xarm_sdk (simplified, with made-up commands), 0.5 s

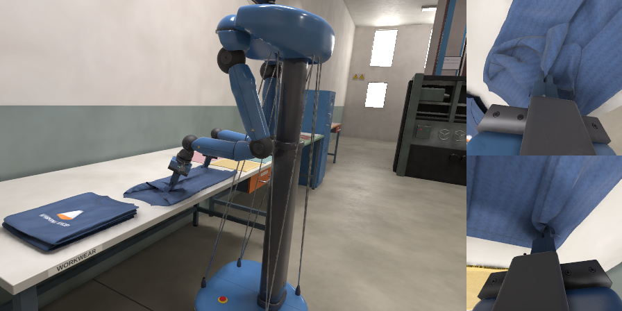R 453 -211 823, 31 0 -95, 71 67 23, 2. L 340 238 846, 42 0 -91, -80 -47 -37, 4. Base. Camera -498 1256 1266, 45 -87 -20, -88 -47 7
right.set_servo_cartesian([453.3, -211.2, 823.1, 166.5, 11.8, 130.5])
right.set_gripper_position(21)
left.set_servo_cartesian([340.3, 238.4, 846.4, -157.5, -11.4, -64.5])
left.set_gripper_position(37)
base.move(0.0, 0.0, 0.0)

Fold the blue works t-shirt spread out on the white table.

right.set_servo_cartesian([454.3, -211.0, 823.2, 166.5, 11.8, 130.6])
right.set_gripper_position(148)
left.set_servo_cartesian([339.9, 238.0, 847.2, -157.5, -11.3, -64.5])
left.set_gripper_position(145)
base.move(0.1, 0.0, 0.0)
